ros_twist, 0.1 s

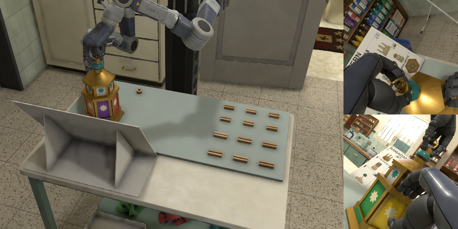R 510 -123 969, 59 41 -70, 57 40 72, 50, tips 14 14 124, 21 79 125, 4 80 125, -12 80 122, -27 82 109. L 585 -82 1112, 0 0 -100, -85 52 0, 17, tips 18 -31 124, 24 -64 125, 6 -62 125, -10 -41 57, -21 -41 52. Base. Camera 1598 583 1813, -73 -27 -63, -35 94 1

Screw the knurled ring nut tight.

right_twist: {linear: {x: 0.000, y: 0.000, z: 0.000}, angular: {x: 0.00, y: 0.00, z: 0.00}}
right_gripper: {position: 0.036}
right_thumb: {thumb_x: 0.000, thumb_y: 0.000, thumb_z: 0.000}
right_index: {index_x: 0.000, index_y: 0.000, index_z: 0.000}
right_middle: {middle_x: 0.000, middle_y: 0.000, middle_z: 0.000}
right_ring: {ring_x: 0.000, ring_y: 0.000, ring_z: 0.000}
right_little: {little_x: 0.000, little_y: 0.000, little_z: 0.000}
left_twist: {linear: {x: -0.003, y: -0.002, z: -0.004}, angular: {x: 0.00, y: 0.00, z: 0.90}}
left_gripper: {position: 0.017}
left_thumb: {thumb_x: 0.005, thumb_y: 0.028, thumb_z: 0.006}
left_index: {index_x: 0.000, index_y: -0.025, index_z: 0.004}
left_middle: {middle_x: 0.000, middle_y: -0.021, middle_z: 0.004}
left_ring: {ring_x: 0.000, ring_y: 0.000, ring_z: 0.000}
left_little: {little_x: 0.000, little_y: 0.000, little_z: 0.000}
cmd_vel: {linear: {x: 0.000, y: 0.000}, angular: {z: 0.00}}
